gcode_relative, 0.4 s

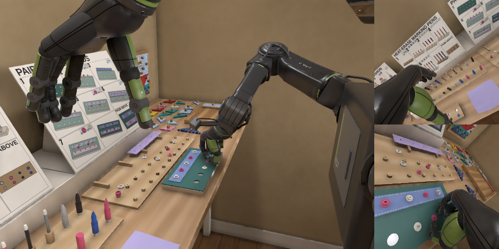R 420 -225 13, 0 0 -100, 66 -76 0, 8, tips 18 31 106, 19 62 108, 7 44 66, -10 42 58, -21 41 53. L 424 285 327, 0 0 -100, -100 0 0, 96, tips 15 12 123, 21 -106 124, 4 -106 125, -13 -107 122, -28 -104 102. Base. Camera 214 566 435, 31 -89 -34, -94 -33 0

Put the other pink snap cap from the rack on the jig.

T1 G91 G1 X-0.3 Y0.2 Z11.8 A0.0 B0.0 C0.0 S8.3
T1 M100 (index) -1.0 0.6 0.8
T1 M100 (middle) 0.0 -1.1 5.0
T1 M100 (ring) 0.1 -0.1 2.2
T1 M100 (little) -0.3 0.0 1.1
